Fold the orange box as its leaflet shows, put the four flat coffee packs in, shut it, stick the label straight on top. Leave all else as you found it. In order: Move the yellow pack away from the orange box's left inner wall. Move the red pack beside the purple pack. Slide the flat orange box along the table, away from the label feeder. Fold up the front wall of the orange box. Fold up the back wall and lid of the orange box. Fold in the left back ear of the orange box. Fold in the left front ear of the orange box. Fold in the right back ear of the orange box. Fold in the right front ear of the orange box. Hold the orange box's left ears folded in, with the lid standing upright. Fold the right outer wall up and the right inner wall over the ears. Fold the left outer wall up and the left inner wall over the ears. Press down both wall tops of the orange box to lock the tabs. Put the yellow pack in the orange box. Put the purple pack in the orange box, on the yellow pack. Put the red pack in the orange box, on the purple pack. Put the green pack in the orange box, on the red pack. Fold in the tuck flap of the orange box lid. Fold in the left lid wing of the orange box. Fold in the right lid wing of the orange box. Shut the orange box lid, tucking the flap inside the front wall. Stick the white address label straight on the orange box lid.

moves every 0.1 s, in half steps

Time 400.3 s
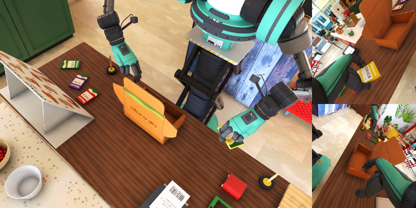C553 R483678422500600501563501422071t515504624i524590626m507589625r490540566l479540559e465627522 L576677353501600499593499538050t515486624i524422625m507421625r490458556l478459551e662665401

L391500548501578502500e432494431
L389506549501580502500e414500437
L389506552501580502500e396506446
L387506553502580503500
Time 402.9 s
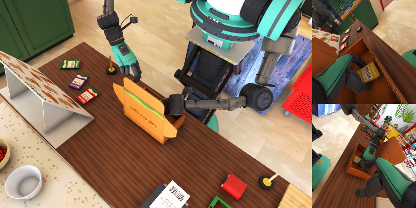C553 R483678422500600501563501422071t515504624i524590626m507589625r490540566l479540559e465627522 L510709391500600500576500435050t515486624i524421625m506421625r490457556l478458551e606672392

R447498523498522501500t500495500i500506500m500506500 Lt501492500i499504500m500503500
R394494546498544501500t500498500i500503500m500503500 L500494500t500501500i500501500m500501500
R360492557498560501500t500493500i500507500m499507500 L498456501i500499500m500499500
R358494551498564501500t500490500i500509500m499510500 L497414500t500501500i500498500m500498500
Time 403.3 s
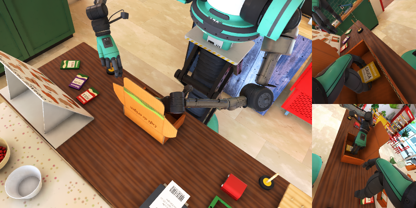C553 R463677430500600500536500407083t515498624i524596626m506596625r490540566l479540559e467624532 L510704391500600500576500435053t515488624i524420626m506420625r490457556l478458551e606671392

R355496541500568500500t500488499m500512500 L500388497500498500500t500501500i500497500m500497500
R356500532500572500500i500507499 L507390492502494499500t500502500i500497500m500497500
R355502528500574500500 L529408475507474500500t500507500i500492500m500492500r500501504l500501503
R361510526501572502500e498494497 L551430458512454499500t500502500i500498500m500498500
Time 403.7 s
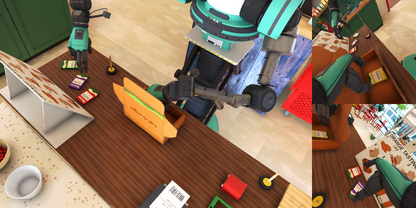C553 R437678436500600500494500400096t515488623i524604625m507606625r490540566l479540559e469622538 L512685389500600501580501440060t515491624i524416626m506415625r490458556l478459551e605667387

R393548521501556502500 L570452447516438498500t500506500i500494500m500494500r500502507l501502506
R431582512501538502500 L577466443518432497500m500497500l501501504e581516504
R468572507501518502500 L581476441518430497500r500499503l500500503e583516510
R490532500 L579478439516430498500t500502500m500498500r500500502l500500502e580512512
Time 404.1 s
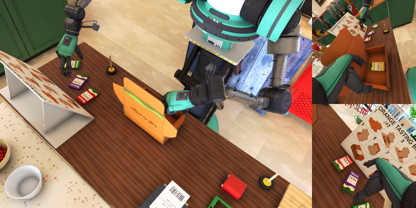C553 R420690440500600500465500406096t515488623i524604625m507606625r490540566l479540559e468624535 L528676377497599513599504488071t515496624i524410626m506410625r490459563l478460557e622669387

R499504498 L579476439516430498500m500499500r500500502
L581476441518430497500l501501502
L582476442516430495500r500500501l501500501
L574478446515434496500r500501501l501500501
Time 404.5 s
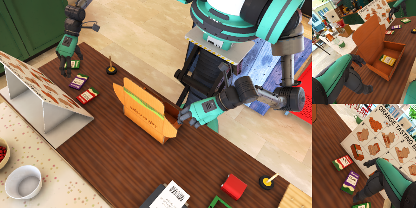C553 R421690440499600500465500406096t515488623i524604625m507606625r490540566l479540559e468624535 L544671366490597521593502537072t515497624i524410626m506410625r490459565l479461559e637670390

L549486465509458498500
L519494485503482498500
hold
hold
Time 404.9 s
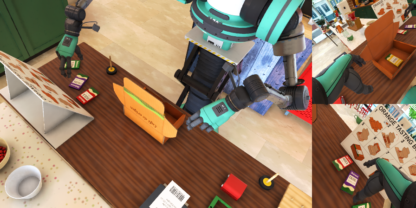C553 R421690440499600500465500406096t515488623i524604625m507606625r490540566l479540559e468624535 L548670363487597522587500549072t515497624i524410626m506410625r490460566l479461559e641670391

hold
hold
hold
R502498499
R502498499
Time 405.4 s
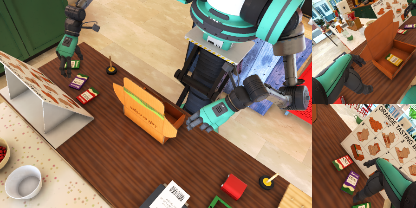C553 R421690440499600500465500406096t515488623i524604625m507606625r490540566l479540559e468624535 L548670363488597522587500549072t515497624i524410626m506410625r490460566l479461559e641670391

hold
hold
R502528499
R500556497
R500576497
